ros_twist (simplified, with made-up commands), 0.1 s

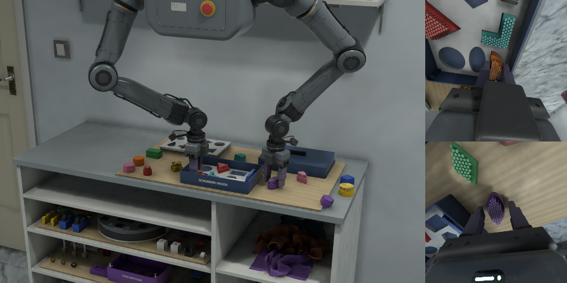R 200 -201 35, 0 0 -100, -34 -94 0, 54. L 129 82 49, 0 0 -100, -100 -1 0, 28. Base. Camera -1766 -760 928, 87 36 -34, 38 -92 1

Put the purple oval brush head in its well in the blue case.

right_twist: {linear: {x: 0.000, y: 0.000, z: 0.000}, angular: {x: 0.00, y: 0.00, z: 0.00}}
right_gripper: {position: 0.014}
left_twist: {linear: {x: -0.002, y: -0.001, z: -0.018}, angular: {x: 0.00, y: 0.00, z: 0.00}}
left_gripper: {position: 0.000}
cmd_vel: {linear: {x: 0.000, y: 0.000}, angular: {z: 0.00}}
